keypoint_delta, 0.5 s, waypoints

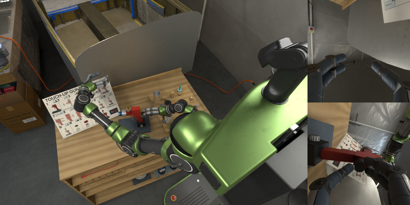R -67 1044 720, -99 0 -14, 4 -94 -34, 20, tips 0 -19 145, 12 18 146, -12 19 146. L -315 818 835, 55 11 83, -84 4 55, 51, tips 0 34 145, 12 -33 146, -12 -34 146. Base. Camera 2066, -1 79 61, 100 1 0

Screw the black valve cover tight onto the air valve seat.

R504501500500504501501495498t500499500i500500500m500501500 L500500500504500497496500502t500500500i500500500m500500500 B500500500
